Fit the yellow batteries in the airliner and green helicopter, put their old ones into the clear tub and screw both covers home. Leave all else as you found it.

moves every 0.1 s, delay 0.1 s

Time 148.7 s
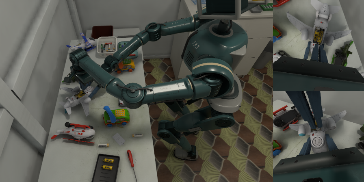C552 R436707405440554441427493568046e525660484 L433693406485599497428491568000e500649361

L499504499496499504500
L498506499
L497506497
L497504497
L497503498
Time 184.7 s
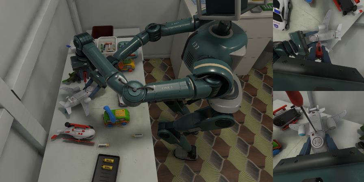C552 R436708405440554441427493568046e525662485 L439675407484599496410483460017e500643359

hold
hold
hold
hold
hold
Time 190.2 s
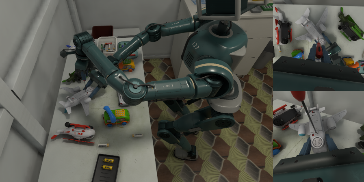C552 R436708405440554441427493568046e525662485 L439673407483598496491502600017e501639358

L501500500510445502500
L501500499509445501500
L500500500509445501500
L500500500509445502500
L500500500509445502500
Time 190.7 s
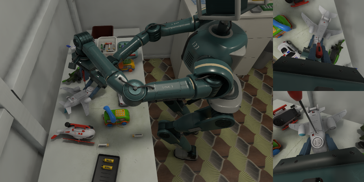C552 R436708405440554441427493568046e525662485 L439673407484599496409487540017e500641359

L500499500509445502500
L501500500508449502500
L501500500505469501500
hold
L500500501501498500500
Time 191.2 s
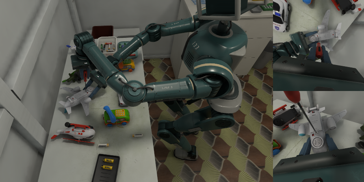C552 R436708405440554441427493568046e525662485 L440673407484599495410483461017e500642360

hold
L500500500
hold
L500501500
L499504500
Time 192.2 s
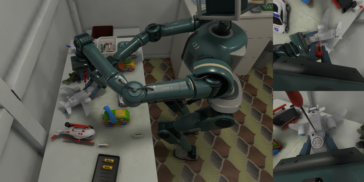C552 R436709405440555441427493568046e525662485 L439675407483599496405483475017e500643359

L500503500491555498500
L500503500491556498500
L500503500491556498500
L500503499491556497500
L500503499490556497500
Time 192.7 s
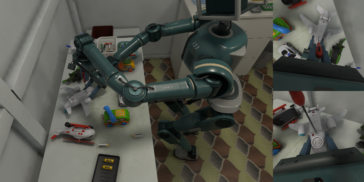C552 R436709405440555441427493568046e525662485 L439675407483599496439493579017e500641358

L501504500490555498500
L501504500491555498500
L500503499491556497500
L500503499490556497500
L500504499490556498500
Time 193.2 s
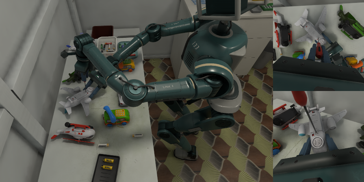C552 R436709405440555441427493568046e525662484 L439675407484599497539510592017e501639358

L500504499490555498500
L500504499490555497500
L500504499490555497500
L500504499490556498500
L500503499490555498500
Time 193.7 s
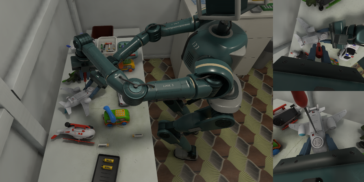C552 R436709405440555441427493568046e525662484 L439675407484599496598516509017e501638358

L499503499490555498500
L499504499490556498500
L499504499490555498500
L499504499490555498500
L499503499490555498500
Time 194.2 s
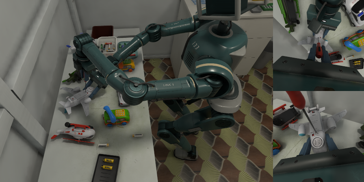C552 R436709405440555441427493568046e525662484 L439675407484599496556505417017e501637358

L500503499490555498500
L500504499490555499500
L500503499491552499500
L500498499494532499500
L501494500498507500500
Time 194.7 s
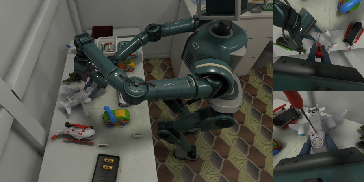C552 R436708405440555441427493568046e525662484 L439675407484599496462490408017e501636358

L501494501504479501500
L500497500508456502500
L500500499509447502500
L500500500509446502500
L500499500509446502500
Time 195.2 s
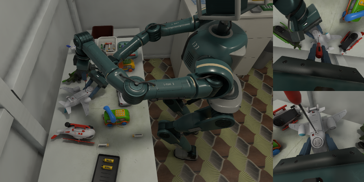C552 R436708405440554441427493568046e525662485 L439673407484599495513497401017e501636358

L500500500509445502500
L501500500510445502500
L501500500510446502500
L500500499509445502500
L500500499509445502500
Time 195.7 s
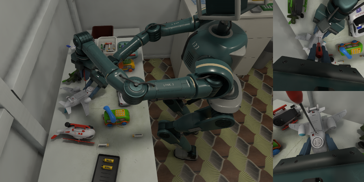C552 R436708405440554441427493568046e525662485 L440673407484599496592513463017e501637358

L501499500509445502500
L501499500509445502500
L500500501509446502500e501499499
L500500500509445503500
L500499500509445503500
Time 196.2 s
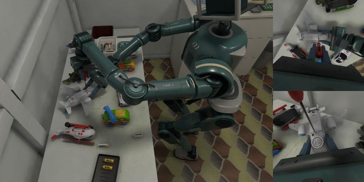C552 R436708405440554441427493568046e525662485 L440673407485599496576514563017e501637358

L501500500510445502500
L500500501509445502500
L500500500509445502500
L500500501509446502500
L500500500509446502500
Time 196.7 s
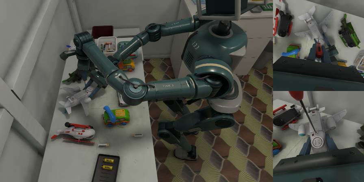C552 R436708405440554441427493568046e525662485 L440673407484599496470499595017e501639358

L500500500509445502500
L500500500509445502500
L500500500509445502500
L500500500509445502500
L500500500510445502500
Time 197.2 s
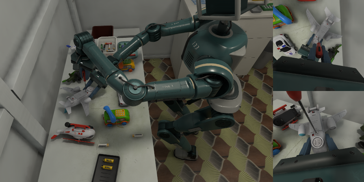C552 R436708405440554441427493568046e525662485 L440673407484599495403485520017e500640359

L500499501509449502500
L500499500505469501500
L500500500501490501500
L500500500500498500500
hold
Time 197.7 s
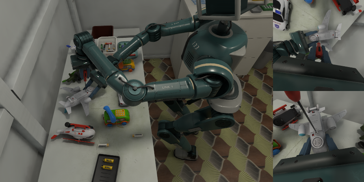C552 R436708405440554441427493568046e525662485 L439673407483598495410483460017e500641359

hold
L500502500
L500505501
L499507500
L499506500500504500500
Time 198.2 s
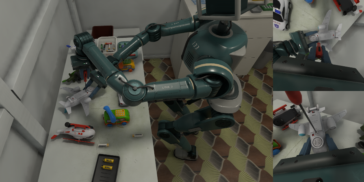C552 R436708405440554441427493568046e525662485 L439675407484599495410483460017e500642359

L500505500497523500500
L500504500493544499500
L500503500491554498500
L500503500491555497500
L500503500491556497500
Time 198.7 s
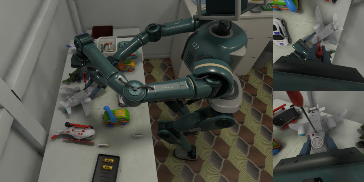C552 R436709405440555441427493568046e525662485 L439675407483599496405485526017e500641359

L500503500491556498500
L501504500491555498500
L501504500491555497500
L500504500491556497500
L500504500491556497500
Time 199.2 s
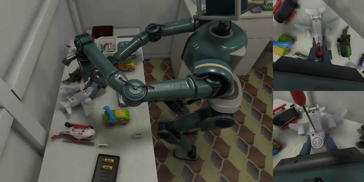C552 R436709405440555441427493568046e525662485 L439675407483599496476500597017e501639358

L500504499491555497500
L500504499490556497500
L500504499490556497500
L500504499490555497500
L500504499491555497500
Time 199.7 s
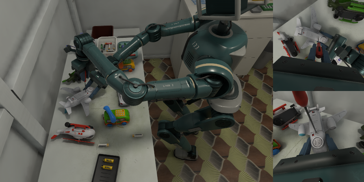C552 R436709405440555441427493568046e525662484 L439675407484599495573515567017e501638358

L500504499491555497500
L500504499490556497500
L500504499490556498500
L499504499490555498500
L499504499490555497500
